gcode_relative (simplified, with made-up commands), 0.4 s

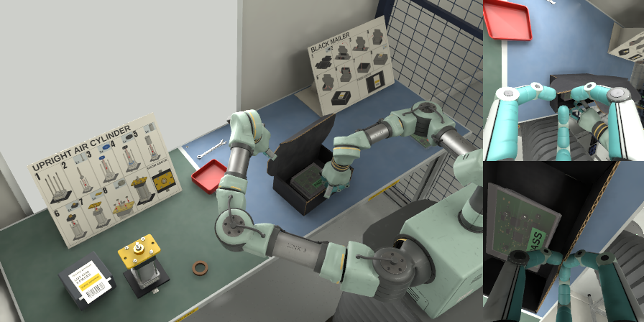R 472 -8 51, 10 0 -99, -99 -5 -10, 2, tips 0 -9 133, 4 6 131, -8 7 130. L 602 202 255, 29 -43 -86, 63 -59 51, 26, tips 0 21 133, 19 -10 132, -18 -10 132. Base. Camera -219 783 1318, 57 -35 -75, -51 -86 2

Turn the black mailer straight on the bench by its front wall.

T1 G91 G1 X-0.8 Y12.2 Z0.1 A0.0 B0.2 C-2.7 S0.0
T2 G91 G1 X0.0 Y0.0 Z0.0 A0.0 B0.0 C0.0 S26.0
